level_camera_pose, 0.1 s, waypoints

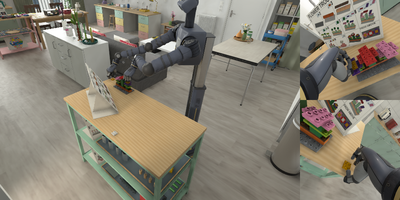R -352 874 1623, 0 100 0, -68 0 -73, 25, tips 16 19 106, 16 75 108, 6 44 75, -10 40 66, -21 39 60. L -174 788 1408, -6 100 7, 68 -1 73, 0, tips 18 -41 105, 20 -52 107, 6 -44 72, -10 -40 64, -21 -39 58. Base. Camera 893, 1 57 82, 100 -3 0
R412718656500600500432500427025t500500500i500500500m500500500r500500500l500500500 L456697602494600507568499573000t500500500i500500500m500500500r500500500l500500500 B500500500

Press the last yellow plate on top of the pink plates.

R412719656500600500431500428025r499500500l501500499 L456697602494600506568499573001t501490495i501508495m500500497r500500497l501500498
